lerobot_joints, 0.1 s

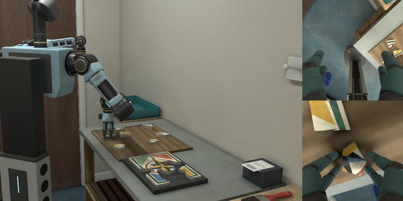R joints 1 43 -32 121 -143 94 21, 334 -217 28, 0 0 -100, -93 -37 0, 57, tips 19 -37 131, 19 36 131, -19 36 131, -19 -36 131. L joints 99 20 -87 79 -83 98 -30, 511 55 326, 0 0 -100, 0 -100 0, 112, tips 19 66 131, 19 -66 131, -19 -66 131, -19 66 131. Torso joints 831. Base. Camera -1296 -1051 636, 92 32 -22, 34 -94 2
{"right_j1.pos": 0.8, "right_j2.pos": 43.4, "right_j3.pos": -31.8, "right_j4.pos": 120.8, "right_j5.pos": -143.5, "right_j6.pos": 94.0, "right_j7.pos": 21.4, "right_grip.pos": 51, "right_thumb_x.pos": 18.8, "right_thumb_y.pos": -36.6, "right_thumb_z.pos": 130.6, "right_index_x.pos": 18.6, "right_index_y.pos": 36.2, "right_index_z.pos": 130.9, "right_middle_x.pos": -18.6, "right_middle_y.pos": 36.0, "right_middle_z.pos": 131.0, "right_ring_x.pos": -18.6, "right_ring_y.pos": -36.4, "right_ring_z.pos": 130.7, "left_j1.pos": 99.4, "left_j2.pos": 19.7, "left_j3.pos": -87.0, "left_j4.pos": 79.0, "left_j5.pos": -82.5, "left_j6.pos": 97.7, "left_j7.pos": -29.9, "left_grip.pos": 100, "left_thumb_x.pos": 18.6, "left_thumb_y.pos": 66.1, "left_thumb_z.pos": 131.0, "left_index_x.pos": 18.6, "left_index_y.pos": -66.1, "left_index_z.pos": 131.0, "left_middle_x.pos": -18.6, "left_middle_y.pos": -66.1, "left_middle_z.pos": 131.0, "left_ring_x.pos": -18.6, "left_ring_y.pos": 66.1, "left_ring_z.pos": 131.0, "t1.pos": 830.8, "forward.pos": 0.0, "left.pos": 0.0, "turn_left.pos": 0.0}

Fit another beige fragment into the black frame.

{"right_j1.pos": 0.8, "right_j2.pos": 43.4, "right_j3.pos": -31.8, "right_j4.pos": 120.9, "right_j5.pos": -143.5, "right_j6.pos": 94.0, "right_j7.pos": 21.4, "right_grip.pos": 39, "right_thumb_x.pos": 18.9, "right_thumb_y.pos": -27.6, "right_thumb_z.pos": 130.6, "right_index_x.pos": 18.6, "right_index_y.pos": 27.2, "right_index_z.pos": 130.9, "right_middle_x.pos": -18.6, "right_middle_y.pos": 27.0, "right_middle_z.pos": 131.0, "right_ring_x.pos": -18.6, "right_ring_y.pos": -27.4, "right_ring_z.pos": 130.7, "left_j1.pos": 99.4, "left_j2.pos": 19.7, "left_j3.pos": -87.0, "left_j4.pos": 79.0, "left_j5.pos": -82.5, "left_j6.pos": 97.7, "left_j7.pos": -29.9, "left_grip.pos": 100, "left_thumb_x.pos": 18.6, "left_thumb_y.pos": 66.1, "left_thumb_z.pos": 131.0, "left_index_x.pos": 18.6, "left_index_y.pos": -66.1, "left_index_z.pos": 131.0, "left_middle_x.pos": -18.6, "left_middle_y.pos": -66.1, "left_middle_z.pos": 131.0, "left_ring_x.pos": -18.6, "left_ring_y.pos": 66.1, "left_ring_z.pos": 131.0, "t1.pos": 830.8, "forward.pos": 0.0, "left.pos": -0.1, "turn_left.pos": 0.0}
